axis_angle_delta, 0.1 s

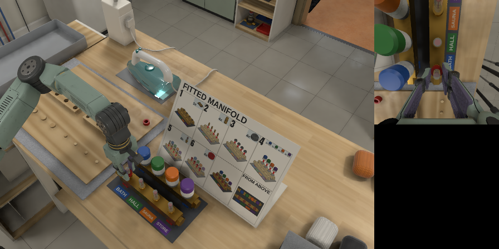R 565 -295 78, 0 0 -100, -100 -1 0, 24. Base. Camera 260 -825 981, 48 43 -76, 65 -76 -1

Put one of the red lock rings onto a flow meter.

position: 0.0 0.0 -0.8; gripper: 0.0
